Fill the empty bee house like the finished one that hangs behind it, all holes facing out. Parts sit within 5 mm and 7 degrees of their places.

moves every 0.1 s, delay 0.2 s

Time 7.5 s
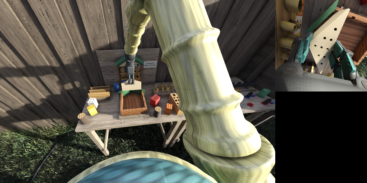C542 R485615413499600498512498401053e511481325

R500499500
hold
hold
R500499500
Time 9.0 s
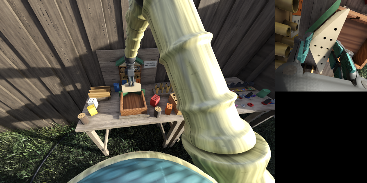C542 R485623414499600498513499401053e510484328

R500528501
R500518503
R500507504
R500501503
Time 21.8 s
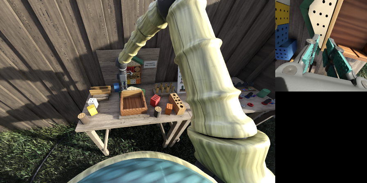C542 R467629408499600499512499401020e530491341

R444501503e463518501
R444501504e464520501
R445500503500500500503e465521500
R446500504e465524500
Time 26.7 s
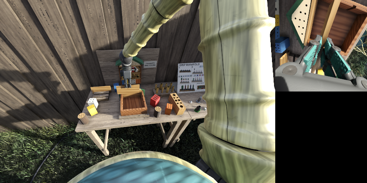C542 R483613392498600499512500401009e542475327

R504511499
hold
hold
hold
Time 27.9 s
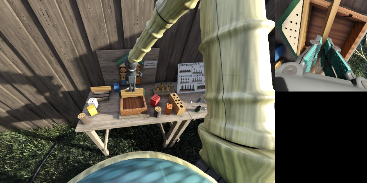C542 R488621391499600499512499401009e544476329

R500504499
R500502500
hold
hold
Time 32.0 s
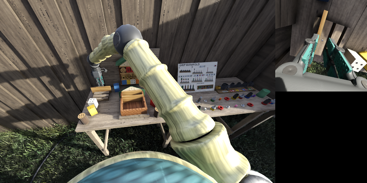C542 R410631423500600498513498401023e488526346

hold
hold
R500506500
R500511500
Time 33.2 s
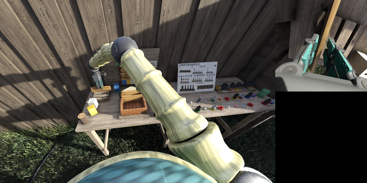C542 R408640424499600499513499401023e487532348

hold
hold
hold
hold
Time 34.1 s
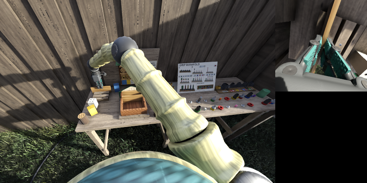C542 R408639424499600499512499401009e487531348

R506449497
R513453492e516464491
R526467484e526458490
R538482477e532455489
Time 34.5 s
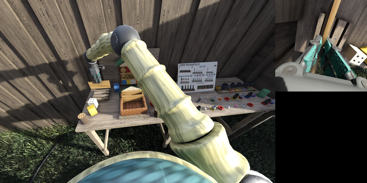C542 R409621423499600499513500401009e489520344

R546493473e535456488
R547497472e535461488
R547500472e534465488
R546500472e532469487
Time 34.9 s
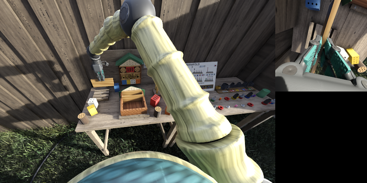C542 R426611413499600500513500401009e506497338

R546500472e531471486
R546499471e531473486
R547499471e532474486
R547500472e531477485
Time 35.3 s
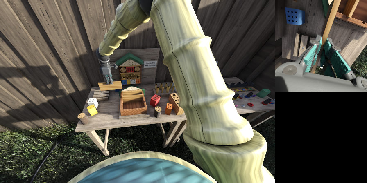C542 R443611402498600500513500401009e516487333

R546500472e531479484
R546500472e530480484
R546499472e530480483
R545500472e530482483
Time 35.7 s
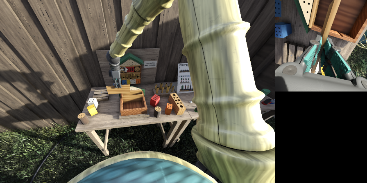C542 R465611388498600500513500401009e533474325

R544504473e527486485
R540509476e522490489
R527515483e511497497
R513517492e500503504
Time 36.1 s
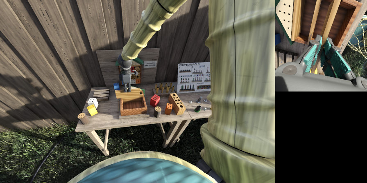C542 R482612378498600500513500401009e543468319

R504512498500501499500e496504505
R500504500e498502502
R500500499500500500500e499500500
R500499499
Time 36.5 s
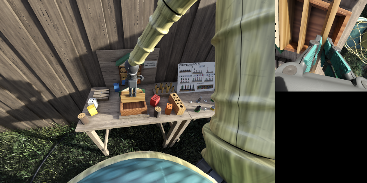C542 R491618373499600499513499401009e546468319

hold
hold
hold
R500500499
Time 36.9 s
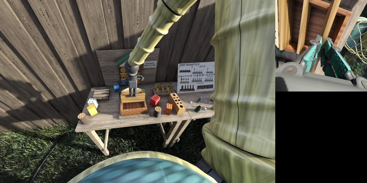C542 R490618373499600499513499401009e545468319

R499503500
R499505500
R499506500
R499506500
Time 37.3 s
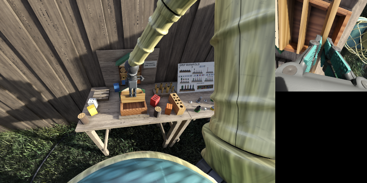C542 R490619373499600499513499401009e544469320

R499505500
R500505500
R500505499
R500503499
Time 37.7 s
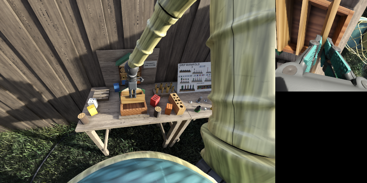C542 R490622373499600499513499401009e543470321

R500501500
hold
hold
R500510500
R500521499
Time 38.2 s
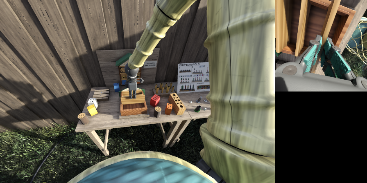C542 R490623373499600499513499401009e542470322

R499529500e487515516
R499530500e487517518
R500524499
R500514499
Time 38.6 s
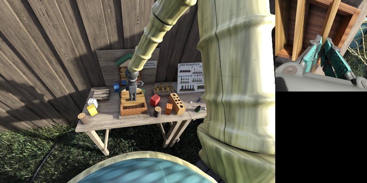C542 R490631373499600499513499401009e539474326

R500506499
hold
hold
R500500500500500500510
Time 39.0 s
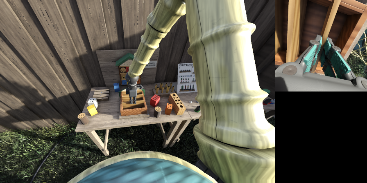C542 R490639373499600499513499401009e535478330

R500500500500500500508
hold
hold
hold
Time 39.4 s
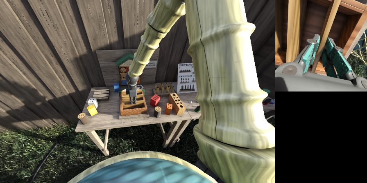C542 R490639373499600499513499401018e535478330

hold
R499491500
R502483499500499500506
R513481495500494500500
R526484490500488500516e534489491
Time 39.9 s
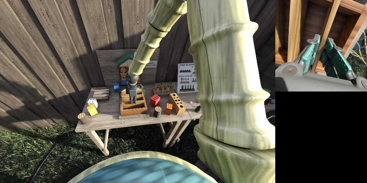C542 R490635373499600499513499401018e537476328

R537490487500485500500e541491492
R544497485500485500510
R546500484500484500500
R546500483500484500510
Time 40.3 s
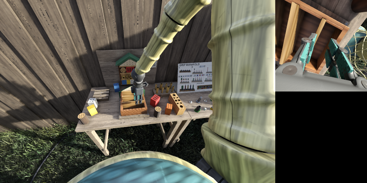C542 R505631368499600500533500405044e552472324

R547499483499484499500e544497490
R546499483499484499509e545499489
R545501484500484499500e542499488
R541502486500485499500
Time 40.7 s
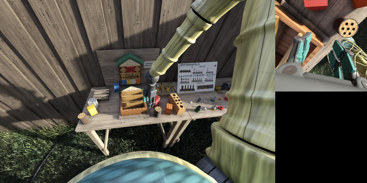C542 R523631362499600499552500415058e567470321

R530504489500488499500
R518505494500492499500
R507504498500496499500
R501501499500499500503
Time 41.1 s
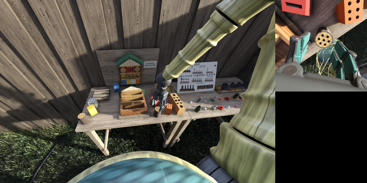C542 R538632356499600499568500427063e583470316

R500500499500500500500
hold
hold
hold
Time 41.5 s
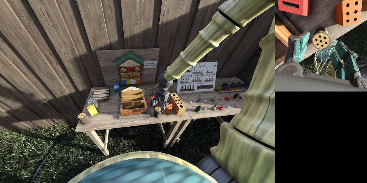C542 R539633356499600499570500429066e584471316

hold
hold
R500505501
R500511501
R500515501
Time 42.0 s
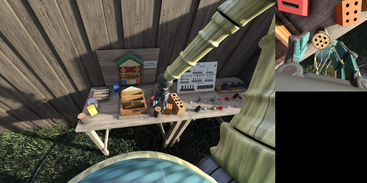C542 R539633356499600499570500429066e584471316

R500515501
R500513500e491507511
R500511500e493506509
R500507500
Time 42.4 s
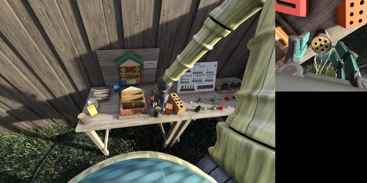C542 R540639356499600499570500429066e580473321

hold
hold
R500499499500500500471
R500500500
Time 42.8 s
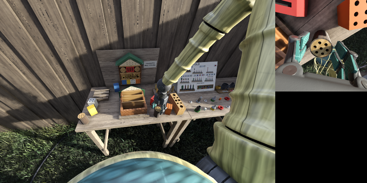C542 R540642356499600499570500429066e577475323

hold
hold
hold
hold
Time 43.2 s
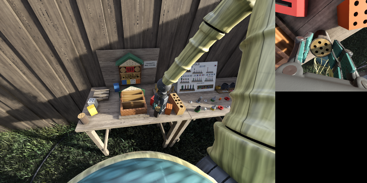C542 R540642356499600499570500429050e578475324

hold
R500490499
R500478499500498500500
R500462499500493500500e535488471
R498451500500489500500e545489463
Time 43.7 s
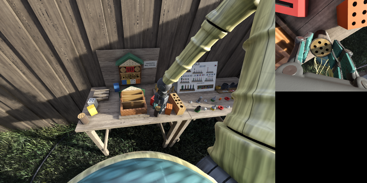C542 R540637356499600499571500429050e581473319

R493448503500486500500e543493465
R486452508500484500500e533499475
R472465517499483500500e512504498
R459480524499483500500e492509519
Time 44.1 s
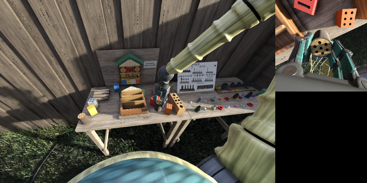C542 R538619357500600500582500442050e595469308

R453493528500484500500e479511530
R452499528500486500500e474513533
R452500527500486501500
R451500528500486501500
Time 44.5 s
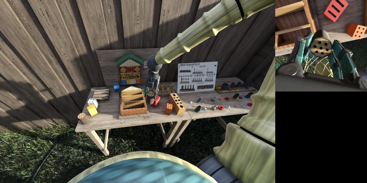C542 R519611369501600499594499466050e591473316

R451501529501486501500
R451501528501486501500e471517530
R452500528500486501500e473519529
R453500528500486501500e470520527
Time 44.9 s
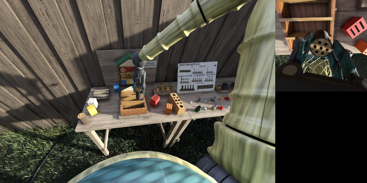C542 R498611381501600499599499486050e577480330

R453502528501486501500e469520525
R454503526501487501500e469520523
R465506519500490501500
R478509512500494501500
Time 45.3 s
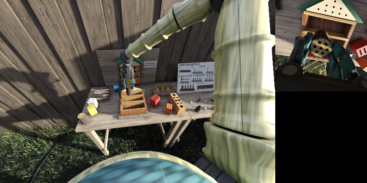C542 R480611392501600499600500504050e567486338

R491506506501497501500
hold
R500499499
hold
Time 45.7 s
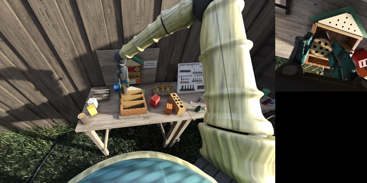C542 R472614397500600499599500513050e559492344

R500501500
R500504501
R501508501
R500513501501501500500
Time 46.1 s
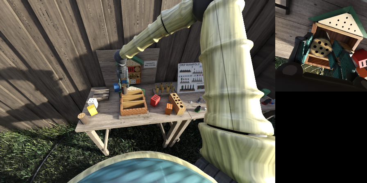C542 R472614397500600499599500513050e559492344

R500516500
R500517499e496508507
R500518500
R500523500
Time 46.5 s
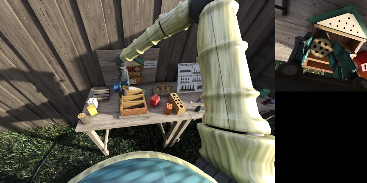C542 R472620397500600500599500512050e557494346

R499528499
R498528499e491514510
R499524499
R500518499
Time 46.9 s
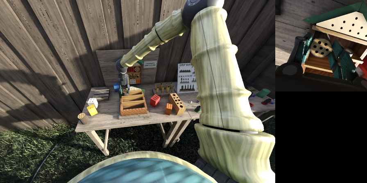C542 R472633397500600500599500512050e553500350

R500511500
hold
hold
hold
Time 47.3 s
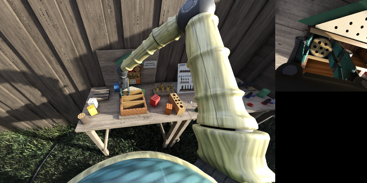C542 R472638397500600500599500512050e551502352

R500500499500500500510
R500500499500500500507
hold
hold
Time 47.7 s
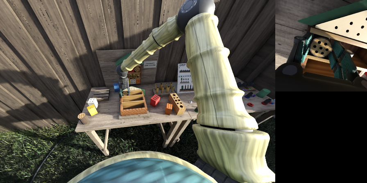C542 R472638397500600500599500512060e551502352

hold
hold
R499490500
R497481498
R486480489500501500500e495490493
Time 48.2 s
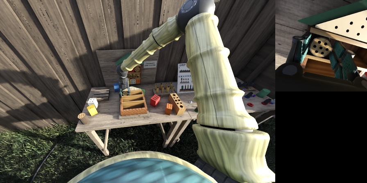C542 R472638397500600500599500512057e551502352

R472485479500502500503e482490492
R462492473500503499500e470491492
R458497469500503499500
R458500468500503500500
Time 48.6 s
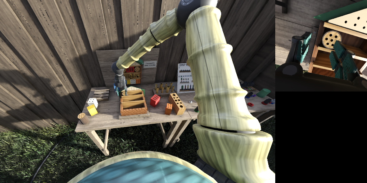C542 R463630391500600500600500510061e548498349

R458500468500503500500e464496491
R458500468499503500500
R458500468499503501500
R458500469500503501503
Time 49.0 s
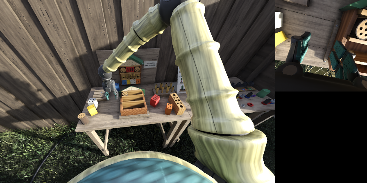C542 R445630377501600500600499505060e532495345

R458499468500503500500e464499487
R458499468500503500500e465501488
R458500469500503500500e465502487
R458500469500503501500
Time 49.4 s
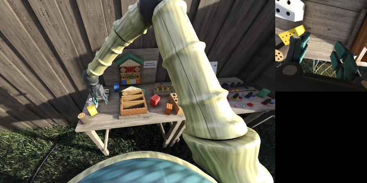C542 R425630362501600499600499500063e512494338

R457500468500503501500
R459501468500502500500e465504483
R461502470500502500503e468507485
R470505478500502501500
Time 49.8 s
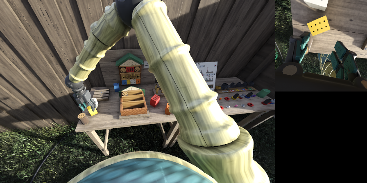C542 R406630348501600499600499496063e496495331

R481506486500502501500
R492504493
R498501498
hold
